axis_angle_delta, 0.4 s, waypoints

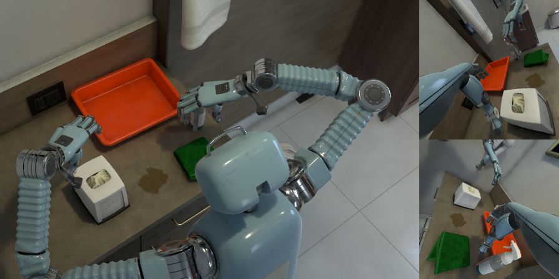R 440 -147 1000, 0 0 -100, 56 83 0, 80, tips 16 41 127, 25 137 127, 6 138 127, -11 139 122, -27 142 106. L 502 211 1041, 0 1 -100, -56 83 1, 108, tips 16 -10 119, 25 -170 118, 7 -170 118, -11 -171 113, -28 -166 93. Camera -252 499 2315, 39 -39 -83, -60 -79 9

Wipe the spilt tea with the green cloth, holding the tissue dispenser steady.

right position: -3.4 1.3 -7.8; rotation: 0.01 0.01 1.00 27.5; gripper: 8.0; thumb: 0.0 0.0 0.0; index: 0.0 -0.1 0.0; middle: 0.0 0.0 0.0; ring: 0.0 0.0 0.0; little: 0.0 0.0 -0.1
left position: -2.6 -1.4 -4.2; rotation: 0.01 0.03 -1.00 27.5; thumb: 0.0 0.0 0.0; index: 0.0 0.0 0.1; middle: 0.0 0.0 0.0; ring: 0.0 0.0 0.0; little: 0.0 -0.1 -0.1
